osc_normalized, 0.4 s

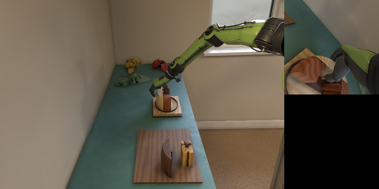R 220 -780 878, -10 -21 -97, 89 -45 0, 52, tips 15 13 125, 23 80 125, 6 80 125, -10 41 65. Base. Camera 862 401 1547, -36 -82 -44, -90 42 -4

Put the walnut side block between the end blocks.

[0.005, -0.007, 0.138, 0.000, 0.000, 0.000, -0.09, 0.000, 0.000, 0.000, 0.000, 0.000, 0.000, 0.000, 0.000, 0.000, 0.000, 0.000, 0.000, 0.000, 0.000, 0.000]
